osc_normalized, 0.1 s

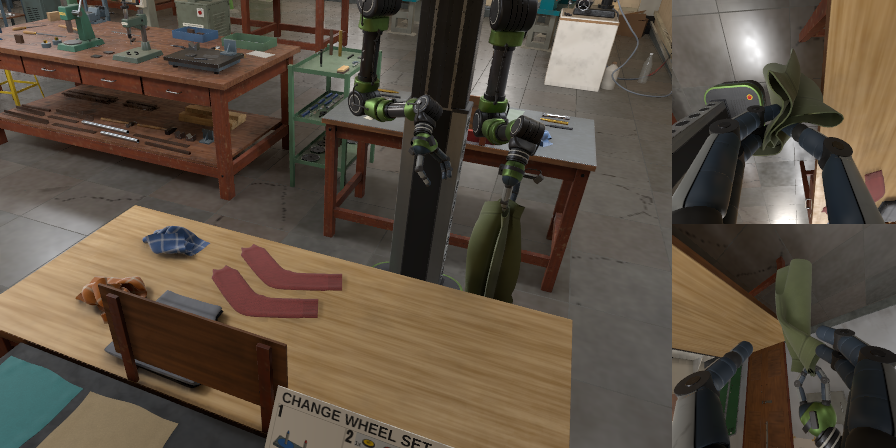R 370 106 1070, 31 53 -79, -85 52 2, 70, tips 0 -44 145, 12 43 147, -12 43 147. L 443 335 1053, 1 0 -100, 99 -17 1, 0, tips 0 3 143, 12 -11 147, -12 -10 148. Base. Camera 1917 335 1832, -80 -30 -53, -37 93 3

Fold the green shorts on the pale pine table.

[-0.011, 0.074, -0.011, 0.015, -0.014, 0.017, -0.10, 0.000, 0.000, 0.000, 0.000, 0.000, 0.000, 0.000, 0.000, 0.000, -0.003, 0.010, -0.002, 0.000, -0.001, 0.027, 1.00, 0.000, 0.000, 0.000, 0.000, 0.000, 0.000, 0.000, 0.000, 0.000, 0.000, 0.000, 0.000]
